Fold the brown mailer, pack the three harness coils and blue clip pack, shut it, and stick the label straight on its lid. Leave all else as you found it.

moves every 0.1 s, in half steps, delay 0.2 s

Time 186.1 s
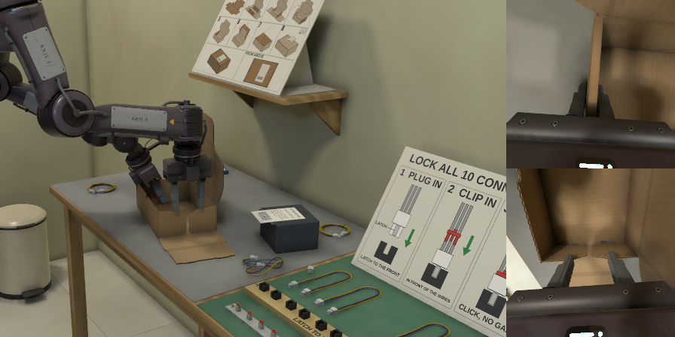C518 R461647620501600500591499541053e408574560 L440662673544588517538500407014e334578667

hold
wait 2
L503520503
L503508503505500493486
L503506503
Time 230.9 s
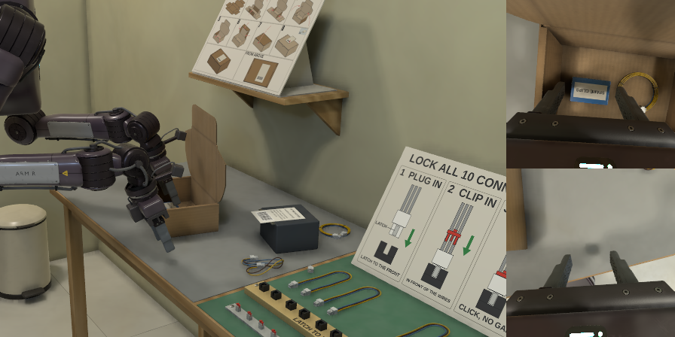C518 R453653580531594515543500410060e349604554 L447649659537591517543499410080e342608686

R553468512513508483490e531516514 L467450571510488467497
R563462513516510480500e532516516 L458474589505492481500
R563460513516510480485e534514511 L454488594500498494491e402484516
R564460511516510480500e535512505 L452494593e391504478
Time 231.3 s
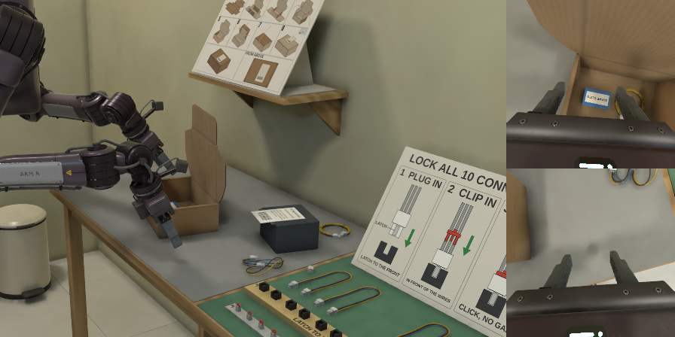C518 R461649582539590520540503408059e354606557 L442634670556578527550494414080e335595709

R565460510516510480495 L454494594500500500495
R564460511516510480500 L456494594
R564462511513510482494 L454496598502498501494
R566462512509506488500 L454494600e452504458
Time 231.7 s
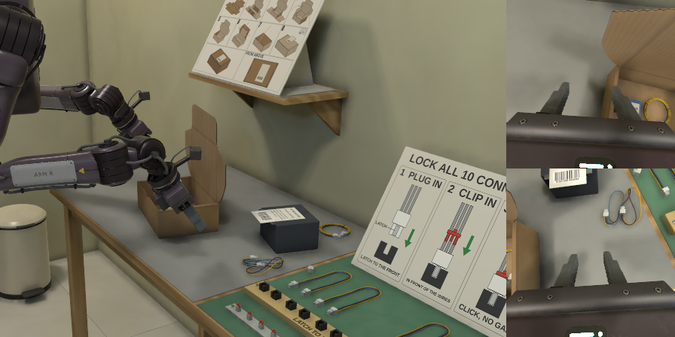C518 R475640585554580527533509406040e361609559 L432633691557578526550493414066e312597700

R560462510 L456494593
R536476505 L472496558
L491498518
hold
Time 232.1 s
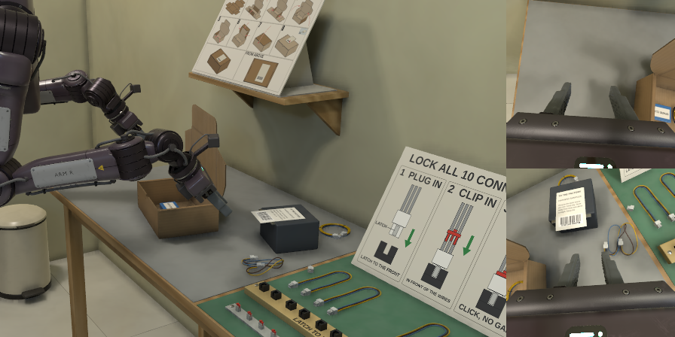C518 R489632588560575529530512405034e372611563 L422632711557578527550493414060e304597694

R497498497
hold
hold
R500502500 L502500501
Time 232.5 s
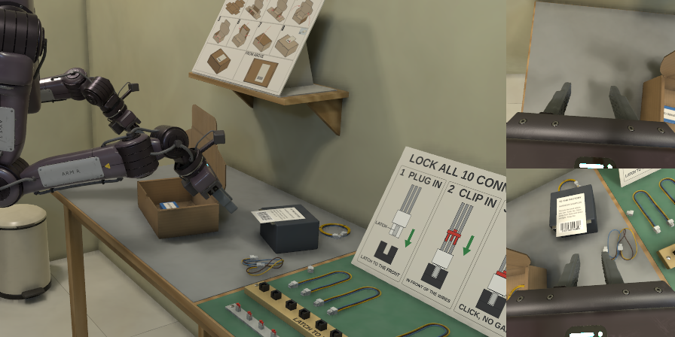C518 R489632588560575529530512405034e372611563 L422632712557578527550493414060e304597694

R501502498
hold
hold
L498498499
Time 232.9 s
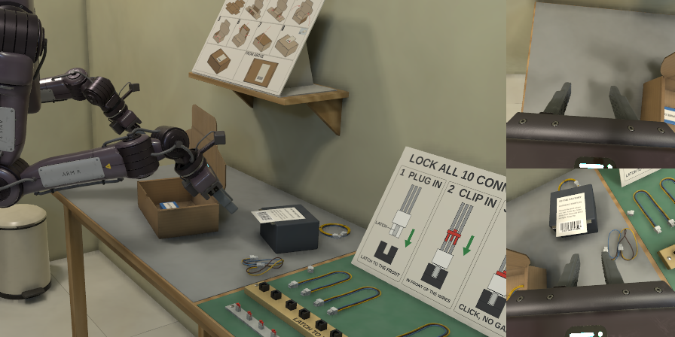C518 R490632588560575528531512405034e372611562 L422632712557578527551493414060e304597694

hold
B500498503
B498491510
B497480520
B496470531
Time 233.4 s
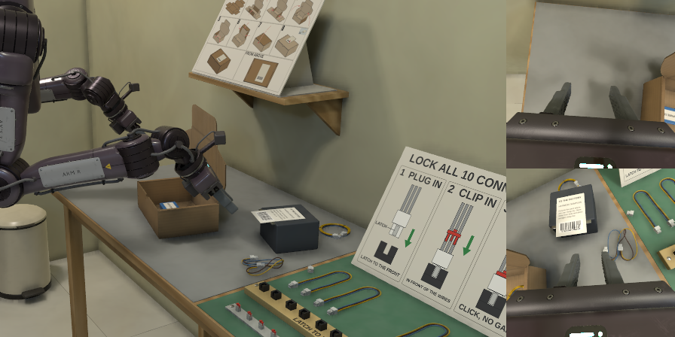C518 R490632589560575529531511406034e373611561 L422632712557578528551493414060e303597692

B495461542
B494453550
B493446557
B493441562
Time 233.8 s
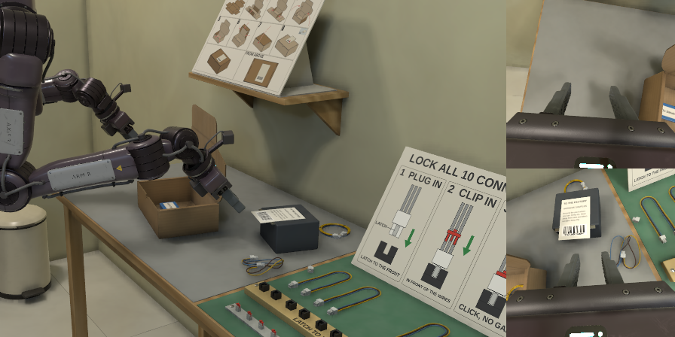C518 R495632590556575535541512410034e383611550 L414632706553578534560493420060e298597670

B493438566
B493436568
B494436569
B494437568
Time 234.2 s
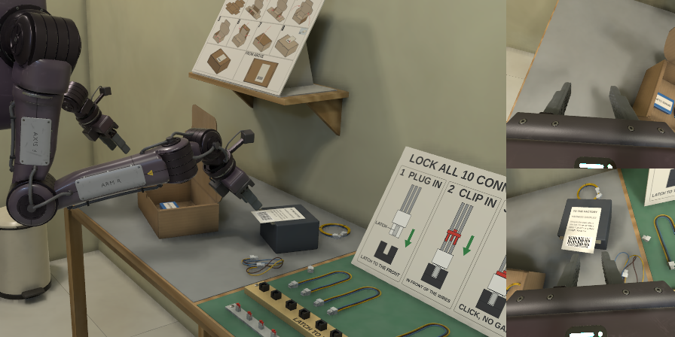C518 R504632595548575546558512419034e403612533 L402632693546578543574493434060e295597634

B493440564
B493445559
B494450553
B495457545
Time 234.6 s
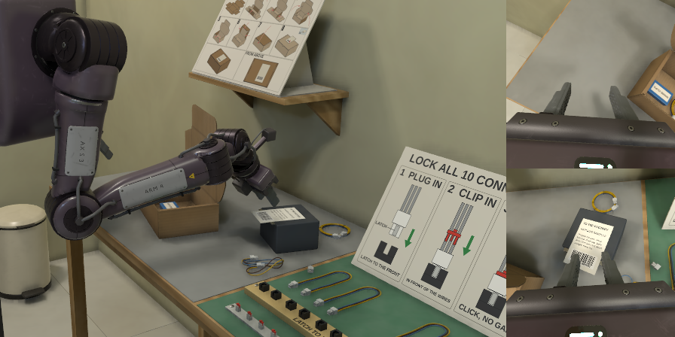C518 R513632602538575554573512433034e426612521 L393632677536578552586494450060e300597599

B496467536
B497476526
B498486515
hold
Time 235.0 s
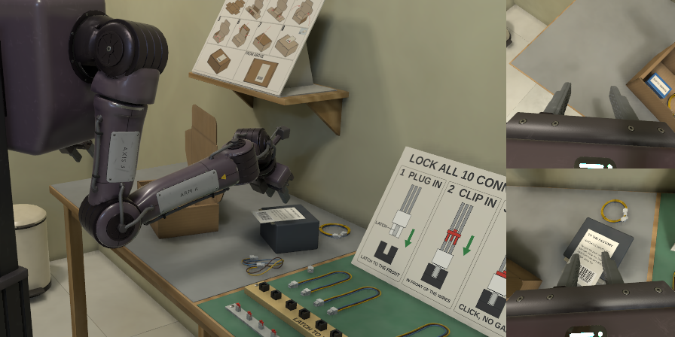C518 R518633607530575559581512443034e440612516 L389632666529578556592494462060e306597579

hold
hold
hold
hold
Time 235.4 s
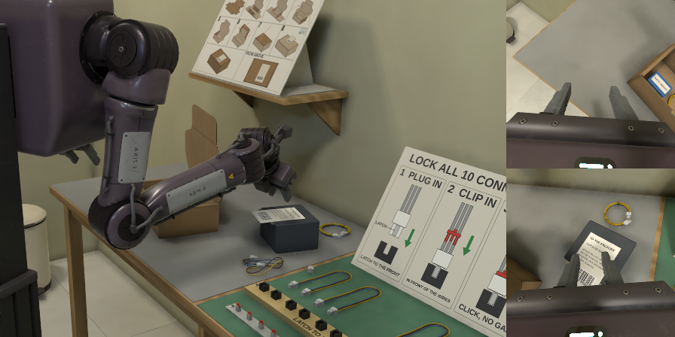C518 R518632608530575559582512444034e441611516 L388632665528578557593493463060e306597578

hold
E487499
E461498
E433496
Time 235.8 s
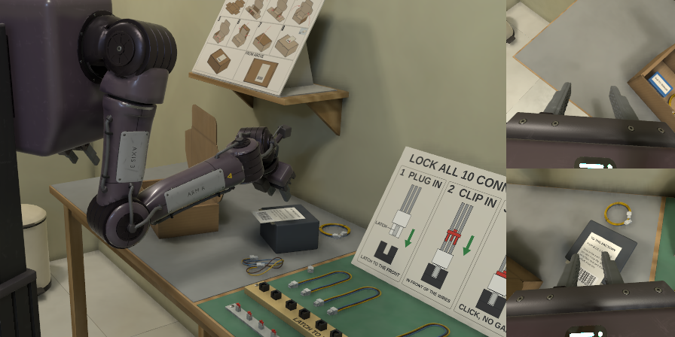C518 R518632608530575559582512444034e441611516 L388632665528578557593493463060e306597578

E417495
E423495
E448497
hold
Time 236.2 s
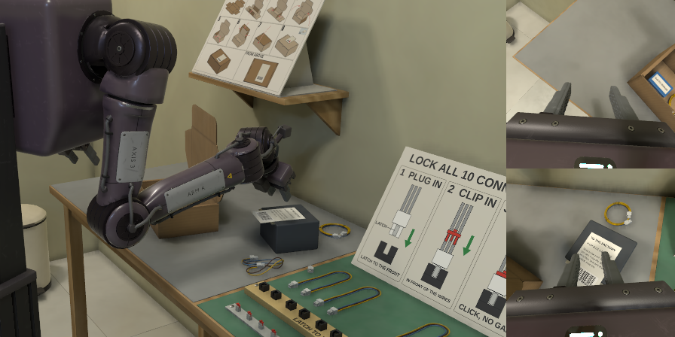C518 R518632608530575559582512444034e441611516 L388632665528578557593493463060e306597578

hold
hold
hold
hold
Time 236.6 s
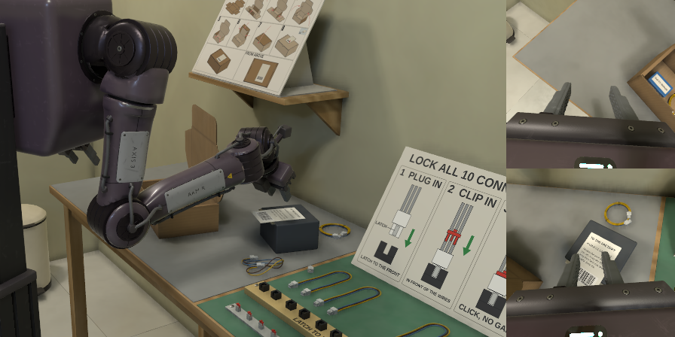C518 R518632608530575559582512444034e441611516 L388632665528578557593493463060e306597578

hold
R541502522488506506500
R584506544475514512500
R601506554471516514500
R597508553471516514500
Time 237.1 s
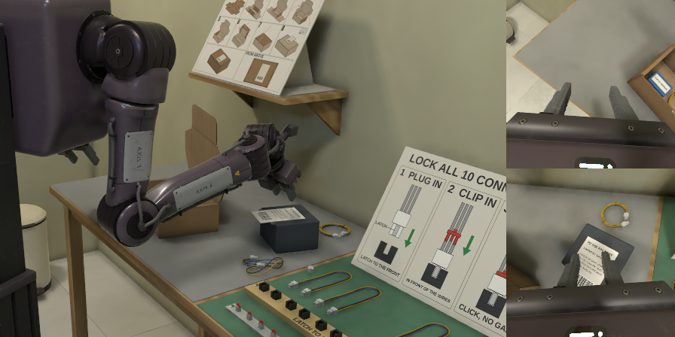C518 R526633613529581551579510439034e451612525 L387632664528578557593493463060e306597578

R586516555471516514500
R573530556472516512500
R554550560480514508500
R536564557487510505500
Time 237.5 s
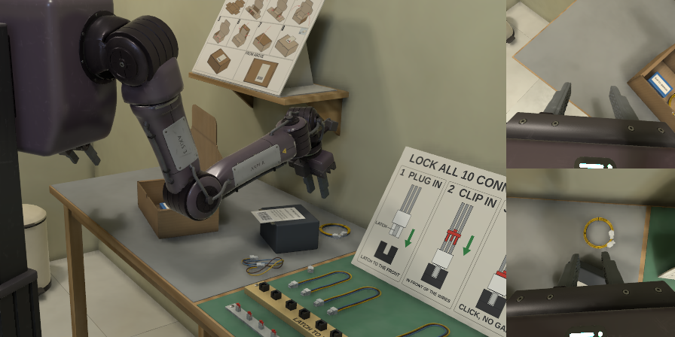C518 R546638627524593528570503429034e477604543 L388632665528578557593493463060e306597577

R519544533
hold
R496500499
hold
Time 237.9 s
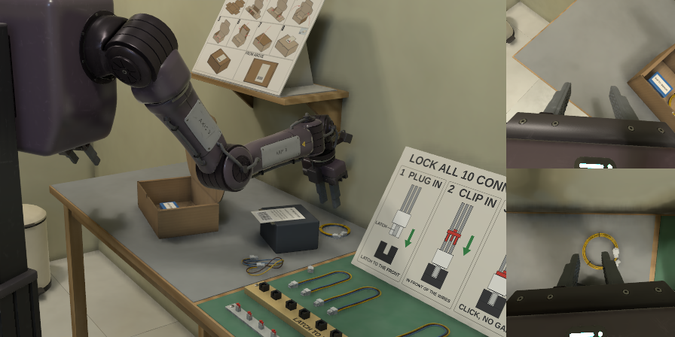C518 R552647635523595521567500426034e486597550 L388632665528578556593493463060e306597577

hold
hold
hold
hold
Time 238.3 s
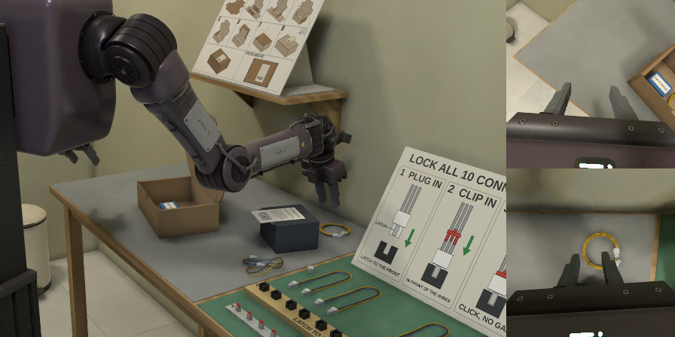C518 R551647635523595521567500426034e486597550 L388632665528578557593493463060e306597577

R497496498
hold
hold
hold
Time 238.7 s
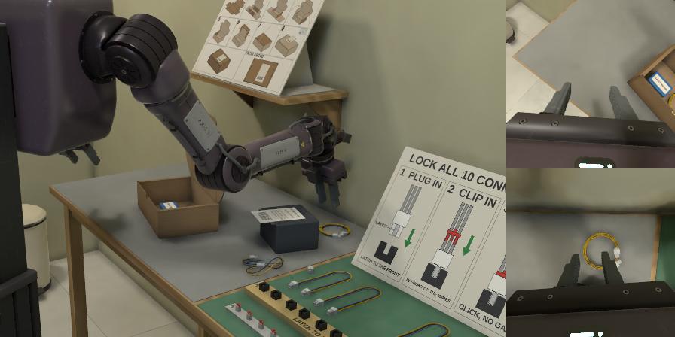C518 R551647635523595521567500426034e486597550 L388632665528578557593493463060e306597577

R494524508500502500500
R490550518500504500500
R491560516500506500500
R495556507
R497544500500502500500
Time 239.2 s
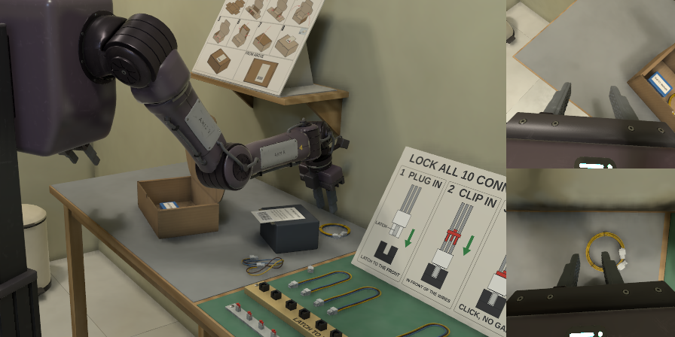C518 R550654638523595520566500425034e486595552 L388632665528578557593493463060e306597577

R498526499
hold
hold
R498498496500500500466
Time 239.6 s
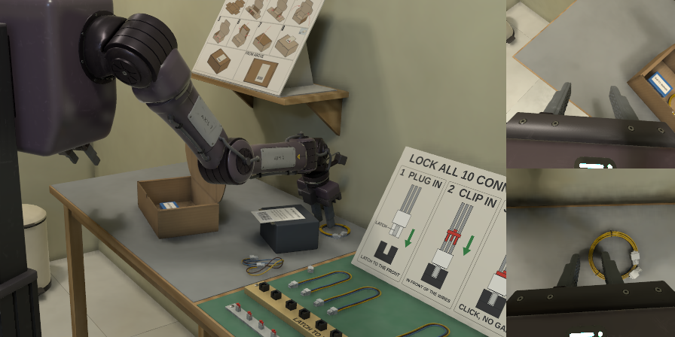C518 R549663638523595520564500423034e487595553 L388632665528578557593493463060e306597577

hold
hold
hold
hold
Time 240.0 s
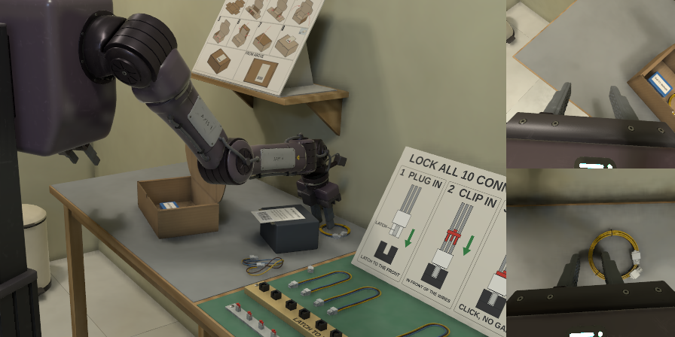C518 R549663638523595520564500423033e487595553 L388632665528578557593493463060e306597577

hold
hold
hold
hold
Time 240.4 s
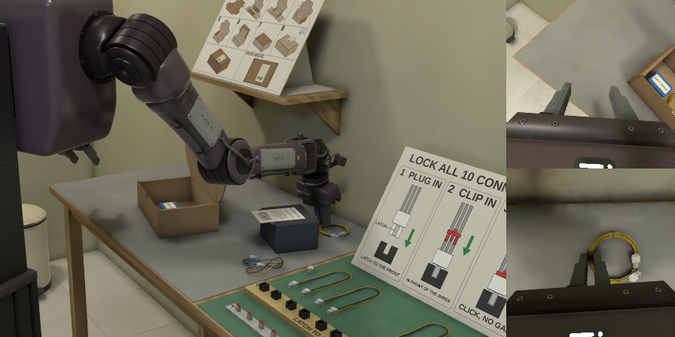C518 R549663638523595520564500423009e487595553 L388632665528578557593493463060e306597577

R498488499
R498472499
R498452499
R500444497
R500460497
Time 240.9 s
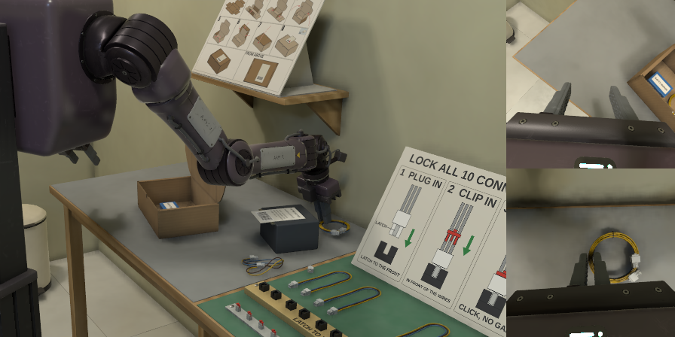C518 R549657638524595520564500423009e486595552 L388632665528578557593493463060e306597577

hold
hold
hold
R503460475
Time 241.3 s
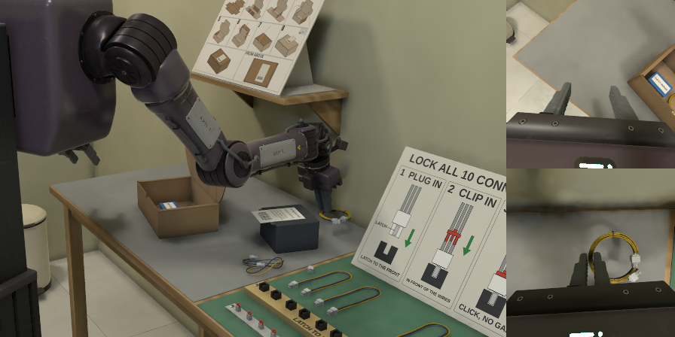C518 R549653638523595520564500423009e486596552 L388632665528578557593493463060e306597577

R504424449501498498500
R482428431502496497500
R452448425502496497500
R431468425502498497500
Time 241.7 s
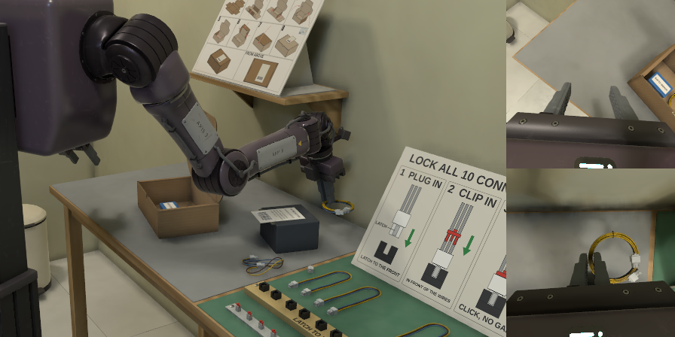C518 R548641629524595521566500425009e482601546 L388632665528578557593493463060e306597577

R419482431502498497500
R413492436502496497500
R412496438501496498500
R409500438503496500500
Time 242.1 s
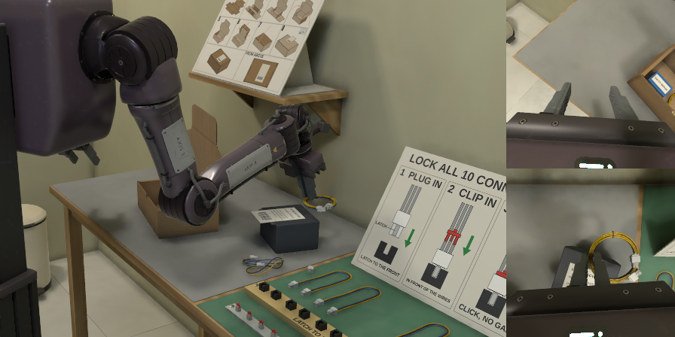C518 R532636614527593524567500426009e466610532 L388632665528578557593493463060e306597577

R408500440504496498500
R405500443502496497500
R404500449502496497500
R402502463
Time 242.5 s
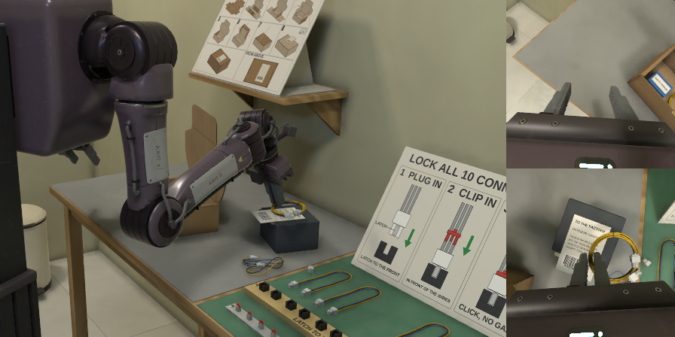C518 R511636601528592527569500428009e453612512 L388632665528578557593493463060e306597578

R397502476501498498500
R393502493e572476443
R393504506
R397504525500500503500
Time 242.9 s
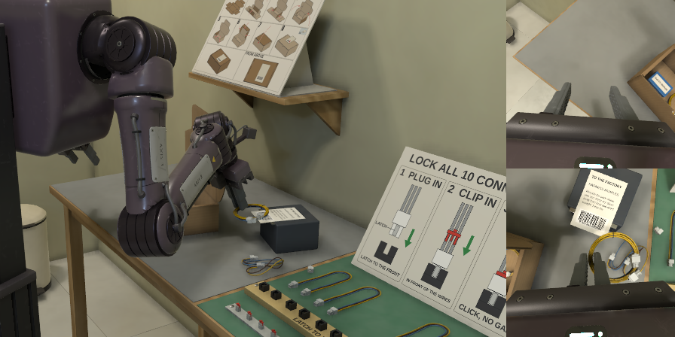C518 R489636596530591529570499429009e463607494 L388632665528578557593493463060e306597578

R402504541
R418504562
R432504579
R443504592
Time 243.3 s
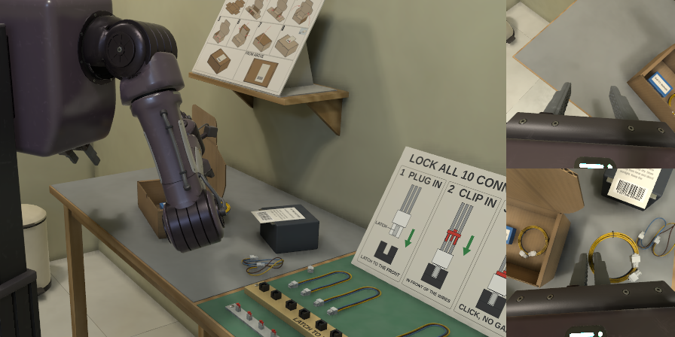C518 R470637603529591529570500429009e476606500 L388632665528578557593493463060e306597578

R453504594
R458502595
R458502595
R458502595
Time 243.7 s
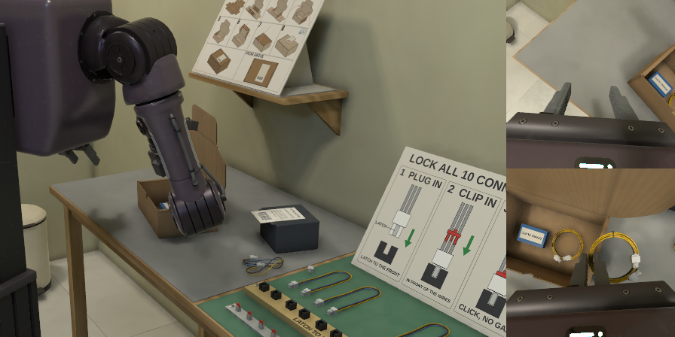C518 R457638627529591528570500429009e474608530 L388632665528578557593493463060e306597578

R461508590
R477536554497500505500
R494566515494500508500
R502580497493500510500
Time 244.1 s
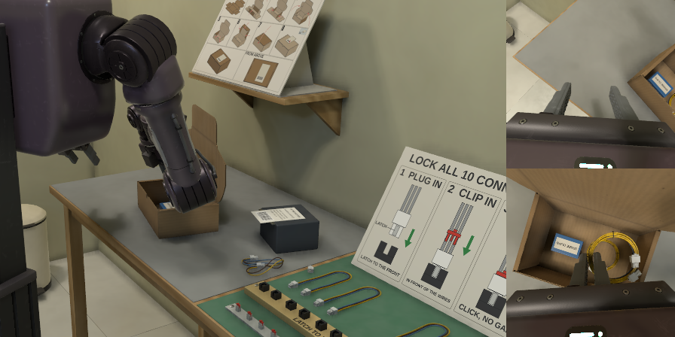C518 R450640644529592528570500429009e470605546 L388632665528578556593493463060e306597578

R503576495493498510500
R501554496495498507500
R500530497499500502517
R501510498
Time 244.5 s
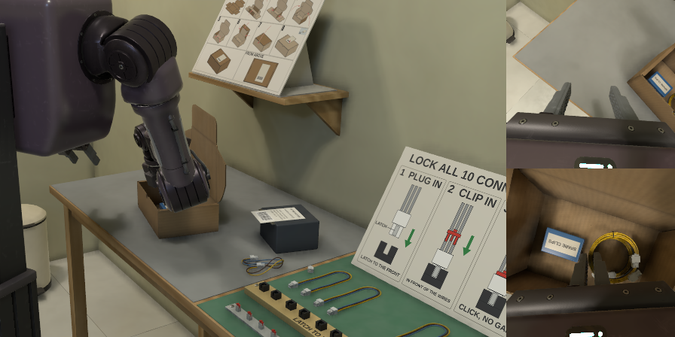C518 R449658645522595522571500429009e466606547 L388632665528578557593493463060e306597577

hold
hold
hold
hold
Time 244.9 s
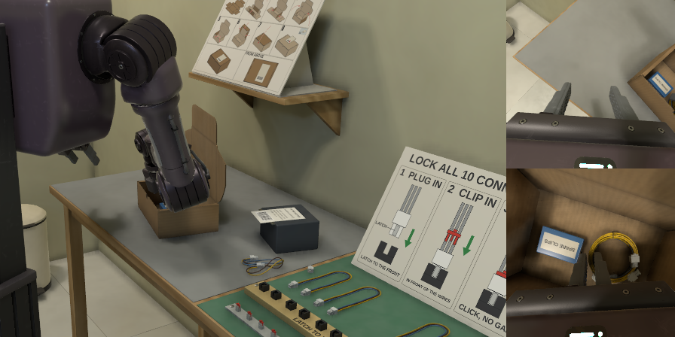C518 R449659645522595522570500429018e466606547 L388632665528578557593493463060e306597577

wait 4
R501498496
hold
hold
hold
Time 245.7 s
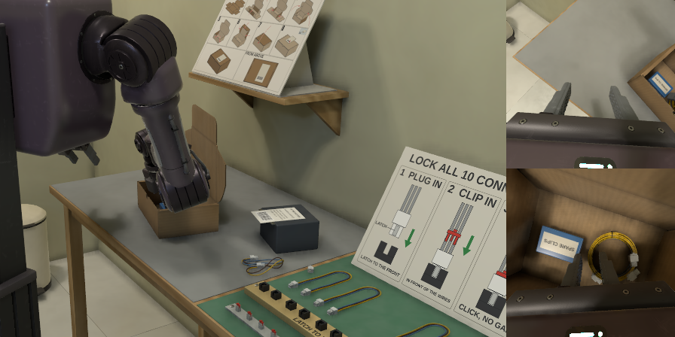C518 R450659645522595522570500429026e466606547 L388632665528578557593493463060e306597578

R501452498514502508500
R503408495527502514500
R515400479528504515500
R526414462525506513500
R544450441517510507500
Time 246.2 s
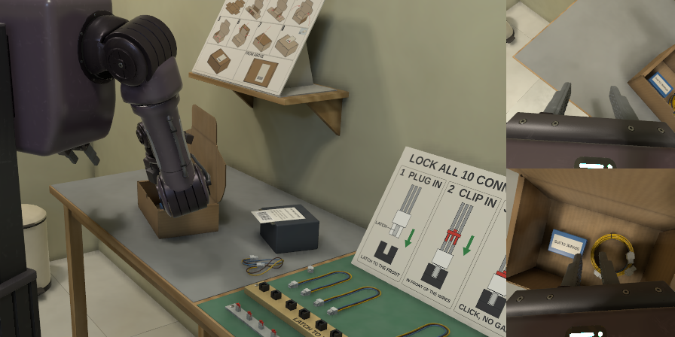C518 R450646644516593534569514429026e467609538 L388632665528578556593493463060e306597577

R558486424507512505500
R564506416499514502500
R564514413494516501500
R564516413493516500500
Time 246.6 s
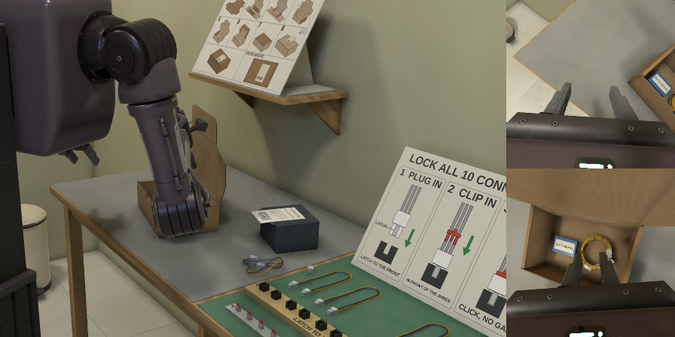C518 R459637633513590543563525427026e467611523 L388632665528578557593493463060e306597578

R564516413493516500500
R564516413491518499500
R563516414491518496500
R564516416491518496500
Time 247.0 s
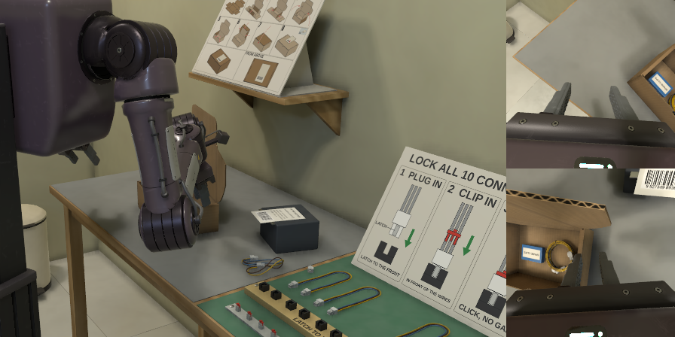C518 R474641611518592536553522418026e462609502 L388632665528578557593493463060e306597578

R565516414490520498500
R564516416488520496500e474486460
R566514417487518494500e481486467
R569510419489518492500
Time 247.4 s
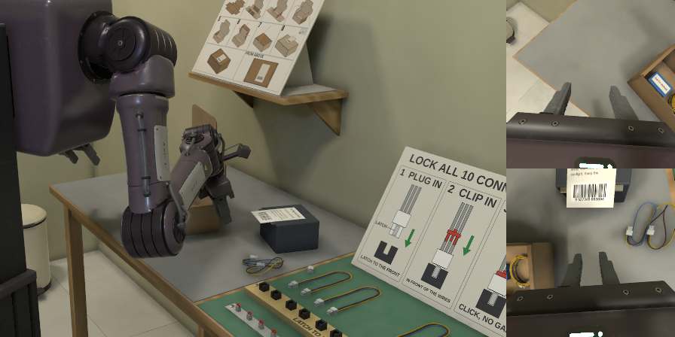C518 R489644593525593526540514410026e457606490 L388632665528578557593493463060e306597578

R573508424489520492503
R578504428489520492500
R579502429490520490500
R581500430490520490500
